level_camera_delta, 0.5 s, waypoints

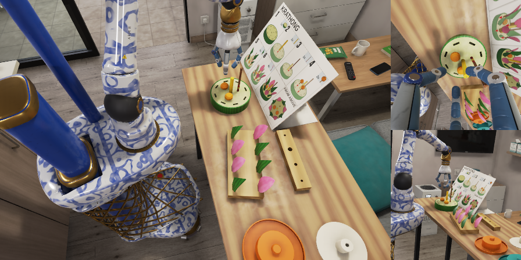R 92 636 699, -1 99 -13, 78 -7 -63, 44, tips 0 -29 146, 26 15 147, -26 15 146. Base. Camera 795, -4 84 54, 100 4 0

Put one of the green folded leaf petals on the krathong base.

R523440420502475518501t500500500i500500500m500500500 B500500500
